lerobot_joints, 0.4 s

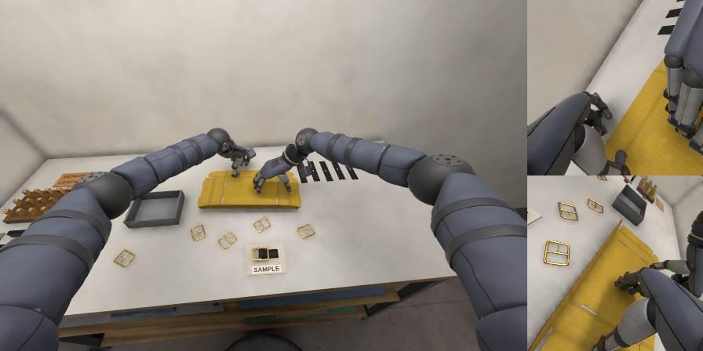R joints 79 20 -98 62 116 -54 -60, 598 -35 24, 0 -6 -100, 0 100 -6, 94, tips 15 -8 124, 21 101 125, 4 101 126, -13 102 122, -28 101 104. L joints 72 18 -83 56 66 -49 17, 703 84 14, -7 3 -100, -90 42 7, 34, tips 15 -13 109, 15 -80 110, 7 -43 75, -10 -40 66, -22 -39 60. Torso joints 729. Base. Head 0 46. Camera 132 0 581, 69 0 -72, 0 -100 0
{"right_j1.pos": 79.4, "right_j2.pos": 19.9, "right_j3.pos": -98.3, "right_j4.pos": 62.0, "right_j5.pos": 116.3, "right_j6.pos": -54.3, "right_j7.pos": -60.0, "right_grip.pos": 97, "right_thumb_x.pos": 15.2, "right_thumb_y.pos": -7.6, "right_thumb_z.pos": 124.4, "right_index_x.pos": 20.9, "right_index_y.pos": 100.7, "right_index_z.pos": 125.3, "right_middle_x.pos": 4.1, "right_middle_y.pos": 101.3, "right_middle_z.pos": 125.6, "right_ring_x.pos": -12.9, "right_ring_y.pos": 101.8, "right_ring_z.pos": 121.9, "right_little_x.pos": -27.7, "right_little_y.pos": 101.1, "right_little_z.pos": 104.1, "left_j1.pos": 71.6, "left_j2.pos": 18.0, "left_j3.pos": -83.3, "left_j4.pos": 55.9, "left_j5.pos": 65.7, "left_j6.pos": -49.1, "left_j7.pos": 17.3, "left_grip.pos": 35, "left_thumb_x.pos": 15.5, "left_thumb_y.pos": -13.3, "left_thumb_z.pos": 109.2, "left_index_x.pos": 15.2, "left_index_y.pos": -80.2, "left_index_z.pos": 110.5, "left_middle_x.pos": 6.5, "left_middle_y.pos": -43.4, "left_middle_z.pos": 74.6, "left_ring_x.pos": -9.8, "left_ring_y.pos": -40.3, "left_ring_z.pos": 66.2, "left_little_x.pos": -21.6, "left_little_y.pos": -38.9, "left_little_z.pos": 59.7, "t1.pos": 728.7, "forward.pos": 0.0, "left.pos": 0.0, "turn_left.pos": 0.0, "pan.pos": 0.0, "tilt.pos": 46.1}

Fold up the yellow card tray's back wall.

{"right_j1.pos": 77.6, "right_j2.pos": 19.0, "right_j3.pos": -97.9, "right_j4.pos": 60.1, "right_j5.pos": 115.9, "right_j6.pos": -53.8, "right_j7.pos": -61.3, "right_grip.pos": 97, "right_thumb_x.pos": 15.3, "right_thumb_y.pos": -6.9, "right_thumb_z.pos": 124.4, "right_index_x.pos": 20.9, "right_index_y.pos": 100.6, "right_index_z.pos": 125.4, "right_middle_x.pos": 4.1, "right_middle_y.pos": 101.4, "right_middle_z.pos": 125.6, "right_ring_x.pos": -12.8, "right_ring_y.pos": 102.0, "right_ring_z.pos": 121.8, "right_little_x.pos": -27.5, "right_little_y.pos": 100.5, "right_little_z.pos": 104.4, "left_j1.pos": 71.6, "left_j2.pos": 17.9, "left_j3.pos": -83.2, "left_j4.pos": 55.5, "left_j5.pos": 65.8, "left_j6.pos": -49.0, "left_j7.pos": 17.0, "left_grip.pos": 35, "left_thumb_x.pos": 15.5, "left_thumb_y.pos": -13.2, "left_thumb_z.pos": 109.2, "left_index_x.pos": 15.2, "left_index_y.pos": -80.2, "left_index_z.pos": 110.0, "left_middle_x.pos": 6.5, "left_middle_y.pos": -43.5, "left_middle_z.pos": 74.6, "left_ring_x.pos": -9.8, "left_ring_y.pos": -40.4, "left_ring_z.pos": 66.7, "left_little_x.pos": -21.4, "left_little_y.pos": -38.9, "left_little_z.pos": 59.8, "t1.pos": 728.6, "forward.pos": -0.1, "left.pos": 0.0, "turn_left.pos": 0.0, "pan.pos": 0.0, "tilt.pos": 46.1}
